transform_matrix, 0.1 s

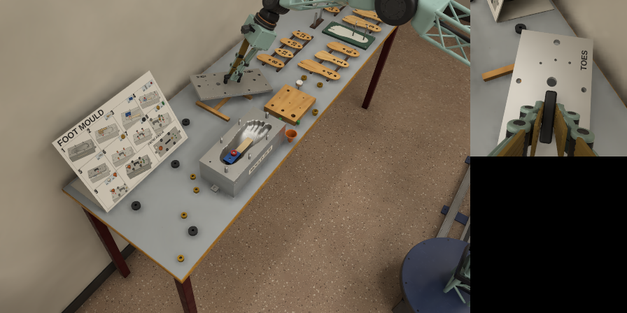R 1194 31 99, 27 43 -86, 85 -52 0, 18. Base. Camera 434 1081 1187, 36 -50 -79, -81 -59 1
matrix: 0.450 0.851 0.270 1.194 0.734 -0.525 0.431 0.031 0.508 0.004 -0.861 0.099; gripper: 0.018
base: 0.000 0.000 0.000

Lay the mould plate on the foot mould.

matrix: 0.555 0.768 0.321 1.183 0.664 -0.641 0.384 0.031 0.501 0.000 -0.866 0.148; gripper: 0.009
